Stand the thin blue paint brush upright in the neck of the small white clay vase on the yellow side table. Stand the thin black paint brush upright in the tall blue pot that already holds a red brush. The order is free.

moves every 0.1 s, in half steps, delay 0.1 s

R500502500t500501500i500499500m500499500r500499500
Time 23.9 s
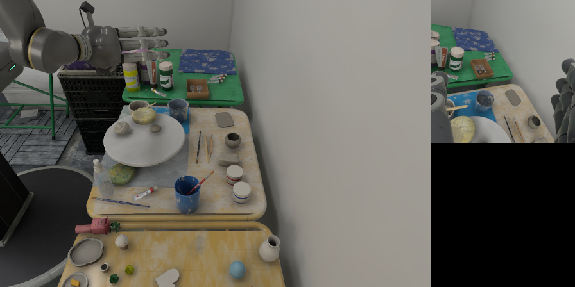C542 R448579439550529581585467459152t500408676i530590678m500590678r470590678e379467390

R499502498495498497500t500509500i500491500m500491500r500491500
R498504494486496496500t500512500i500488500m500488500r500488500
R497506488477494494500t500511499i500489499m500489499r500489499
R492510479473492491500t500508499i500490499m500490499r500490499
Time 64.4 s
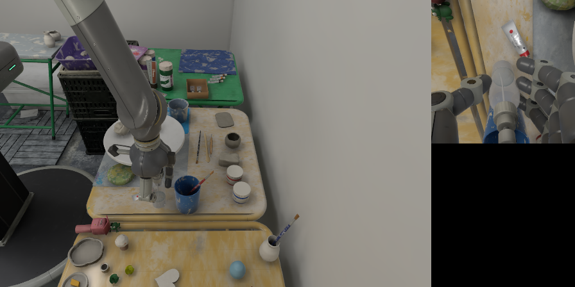C542 R466651366500600500514500599034t500472675i530526677m500529678r470525677e417499387

Rt500503500
hold
Ri500499500r500499500
Rt500504499
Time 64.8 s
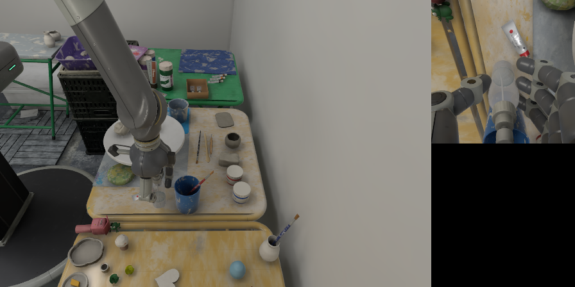C542 R466651366500600500514500599034t500471676i530526677m500528678r470525677e417499387

Rm500495499
Rt500505499i500499500m500494499r500499500
hold
Ri500499500r500499500
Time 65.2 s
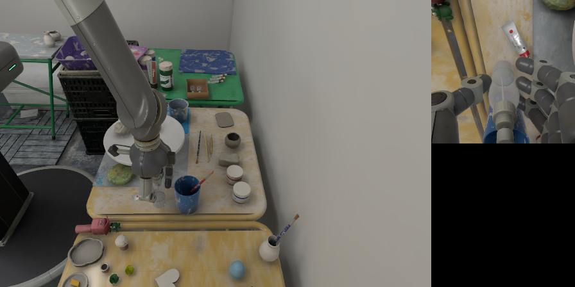C542 R466651366500600500514500599033t500472675i530525677m500528678r470524677e417499387

Rt500505499i500499500m500493499r500499500
Ri500499500
Rt500505499i500499500m500492498r500499500
Rt500506499i500499500r500499500
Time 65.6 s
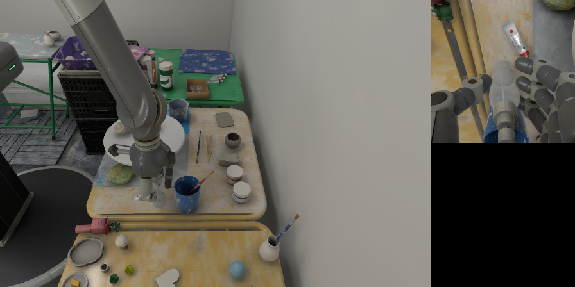C542 R466651366500600500514500599033t500472676i530524677m500529679r470523677e417499387

Rt500506498i500499500
R499500498i500499500m500491498r500499500
R499494498t500507498i500499500r500499500
R497488497i500499500
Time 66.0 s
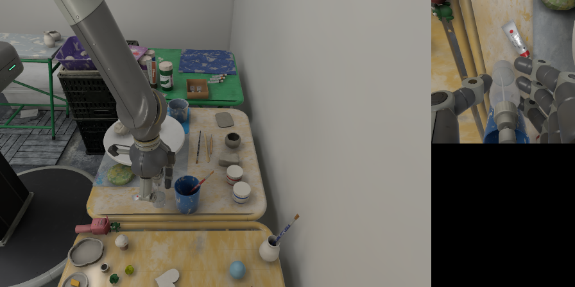C542 R466650366500600500514500599032t500473675i530523677m500529679r470522677e417499386

R493484498r500499500
R489482497i500499500m500490497
R483482499t500508498i500499500m500489497r500498500
R473480499
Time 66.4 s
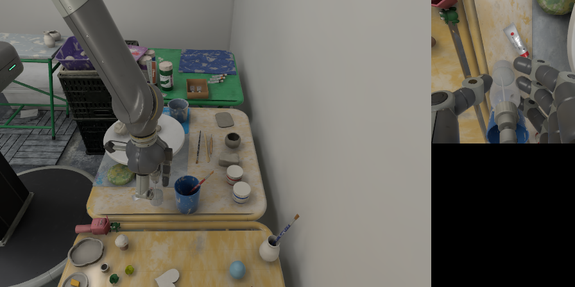C542 R464646365500600500514500599032t500473675i530522677m500529679r470521677e415496386

R463480502i500499499
R452482506m500488497r500498499
R438486509
R427492513
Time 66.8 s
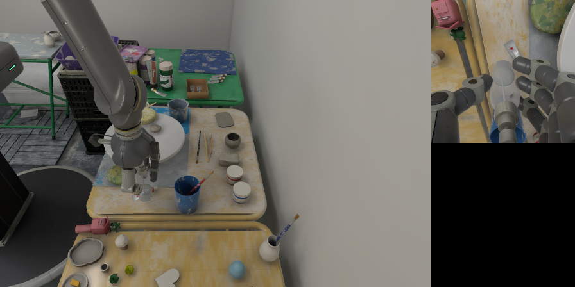C542 R455642366500600500514500599032t500473676i530521676m500529679r470520677e409489386

R421498514
R421504514
R427510515
R440516515
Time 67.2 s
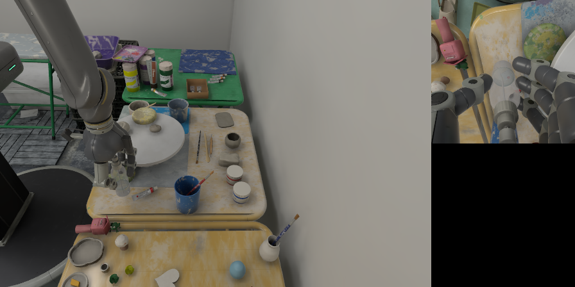C542 R438642369500600500514500599032t500473676i530521676m500529679r470520677e402483385

R452518514501500502500
R462520511
R472520510
R481520507
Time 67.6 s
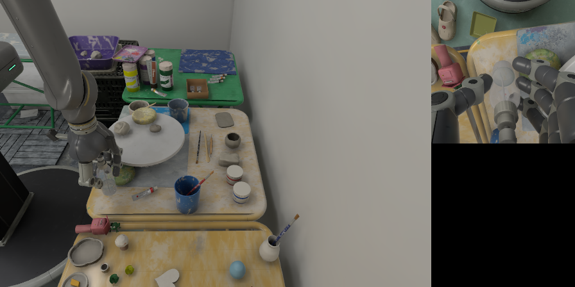C542 R428645372500600500514500599032t500473676i530521676m500529679r470520677e401482384

R487518506
R491516505
R495514504
R497512503
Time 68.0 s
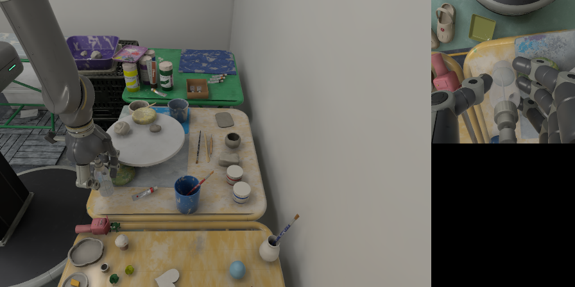C542 R425649373499600500514500599032t500473676i530521676m500529679r470520677e403484383

R499510502
R501508502
hold
R500502500
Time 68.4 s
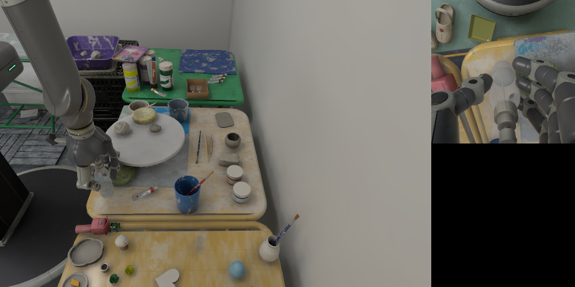C542 R425651374499600500514500599032t500473676i530521676m500529679r470520677e404486382

hold
hold
Rt500504499m500494499r500499500
Rt500501500m500499500r500499500
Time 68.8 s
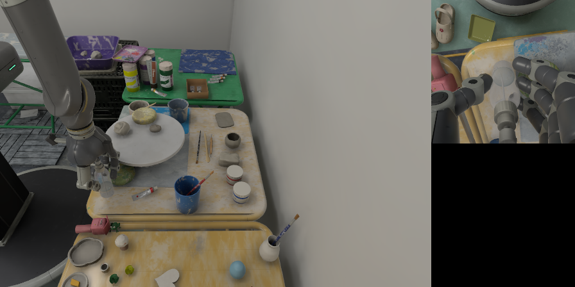C542 R425650374499600500514500599032t500473676i530521676m500529679r470520677e404486382

Rt500498500i500502500m500501500r500502500
Rt500497500i500503500m500503500r500503500
Rt500496500i500505500m500504500r500504500
Rt500492500i500509501m500507500r500510501
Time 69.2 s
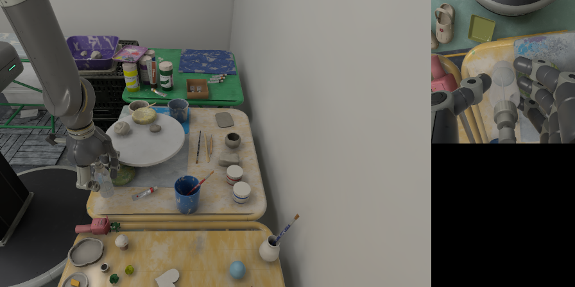C542 R425650374499600500514500599037t500471676i530523676m500531679r470522677e404485382

Rt500485500i500517501m500514499r500519501
Rt500486500i500516502m500510499r500517501
Ri500512501r500512500
hold
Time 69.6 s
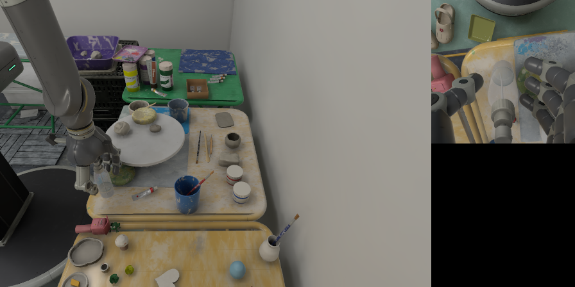C542 R425650374499600500514500599062t500458676i530539678m500543678r470540678e404485382

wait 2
Ri500501500
hold
R500498500
R501490502499500498500
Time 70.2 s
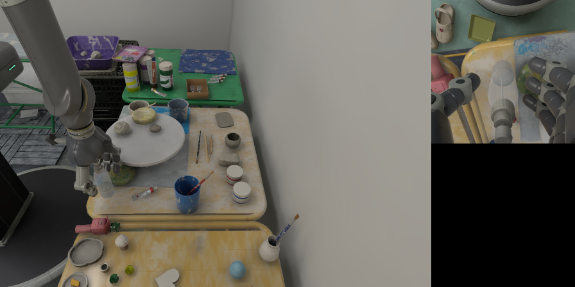C542 R425650374499600500514500599066t500455676i530543678m500544678r470543678e404485382

R501478502
R500470500
R498462501
R498452501
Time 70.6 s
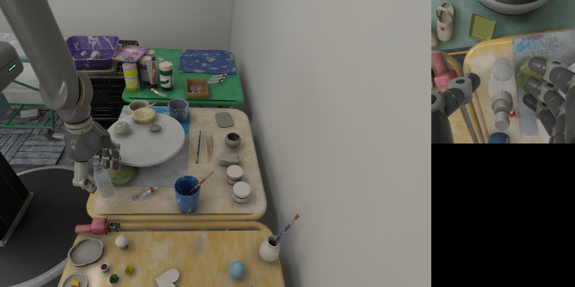C542 R425646374500600500514500599066t500455676i530543678m500544678r470543678e401482384

R500442500e452460535
R500436500e444458537
R500436500e439460528
R500440500e441466521
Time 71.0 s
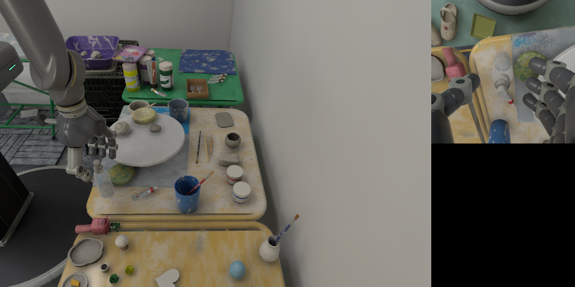C542 R425633374501600500514500599066t500455676i530543678m500544678r470543678e390473390

R500458500e458478514
R500482500e481490507
Re497498503
hold
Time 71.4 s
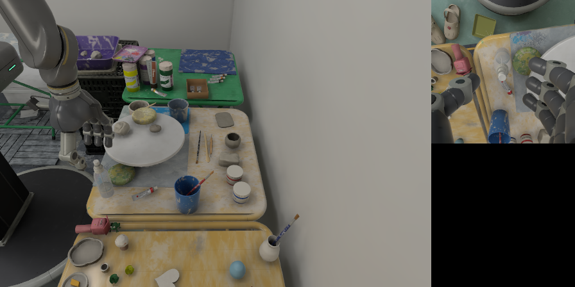C542 R425623374501600500514500599066t500455676i530543678m500544678r470543678e381468393

hold
R505504503498490501500t500509500i500492500m500491500r500492500
R515504508499480502500t500512500i500488500m500488500r500488500
R528506517501472504500t500512500i500488500m500488500r500488500
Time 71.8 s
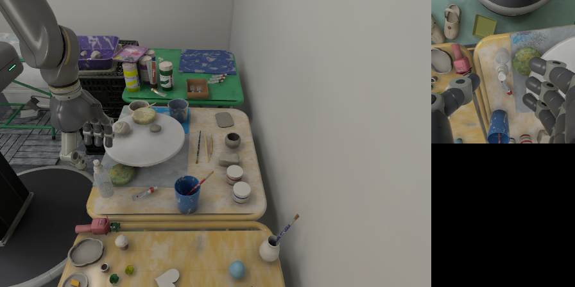C542 R425623374500600500511500599063t500456676i530542678m500542678r470542678e381468393

R540510524501466504500t500512500i500488500m500487500r500488500
R549512532501464504500t500513500i500488500m500487500r500488500
R556512536501464502500t500513500i500488500m500487500r500488500
R560512537501464502500t500503499i500499500m500498499r500499500
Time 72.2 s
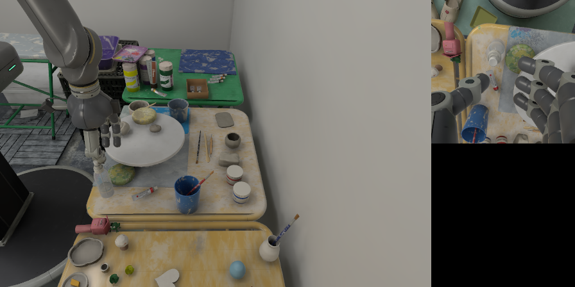C542 R433625380497600500487500599032t500471676i530527678m500526678r470526678e387471394

R563512540503462503500t500506498i500497499m500497499r500497499
R564514542503462503500t500501500i500499500r500499500
R566516541503464503500t500505499i500496499m500496499r500497499
R568516543502464501500t500507498i500496499m500495499r500496499
